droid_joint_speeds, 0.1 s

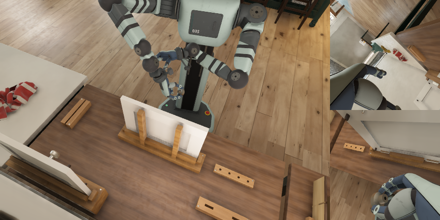R joints 123 40 40 119 19 -16 32, 411 -59 251, -41 81 -43, 62 -10 -78, 23, tips 12 21 104, 20 57 105, 5 56 105, -9 36 47. L joints 60 1 61 127 -56 54 114, 296 -200 278, 89 -44 -10, 45 88 16, 81, tips 13 10 103, 19 -86 105, 5 -90 106, -8 -33 56. Torso joints 815. Base. Camera 1063 -26 1007, -57 -9 -81, -20 98 4

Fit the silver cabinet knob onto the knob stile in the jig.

[0.00, 0.00, 0.00, 0.01, 0.00, 0.01, 0.01, 0.90, 0.000, 0.000, 0.000, 0.000, 0.000, 0.000, 0.000, 0.000, 0.000, 0.000, 0.000, 0.000, -0.01, 0.00, -0.01, 0.01, -0.02, 0.00, -0.03, 0.00, 0.000, 0.000, 0.000, 0.000, 0.000, 0.000, 0.000, 0.000, 0.000, 0.000, 0.000, 0.000, 0.000, -0.124, -0.228, -0.06]
